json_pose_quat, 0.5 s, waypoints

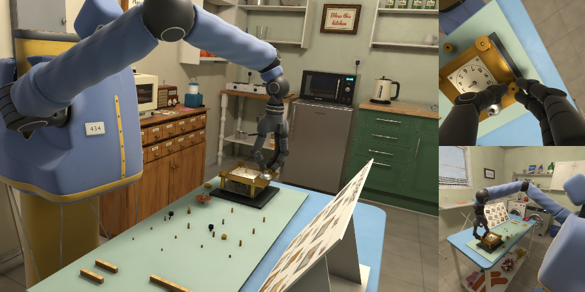R 652 271 105, -1 0 -100, 48 88 -1, 12, tips 0 -18 177, 15 16 178, -15 16 178. Base. Camera 1141 -782 472, -53 81 -26, 82 57 8
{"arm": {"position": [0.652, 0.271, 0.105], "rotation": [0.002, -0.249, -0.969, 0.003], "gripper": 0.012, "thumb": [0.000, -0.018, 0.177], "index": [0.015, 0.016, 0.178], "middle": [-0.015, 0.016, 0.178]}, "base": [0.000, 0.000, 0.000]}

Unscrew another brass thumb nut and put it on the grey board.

{"arm": {"position": [0.654, 0.271, 0.104], "rotation": [0.003, 0.218, -0.976, 0.002], "gripper": 0.000, "thumb": [0.000, -0.010, 0.174], "index": [0.015, 0.009, 0.176], "middle": [-0.015, 0.010, 0.176]}}
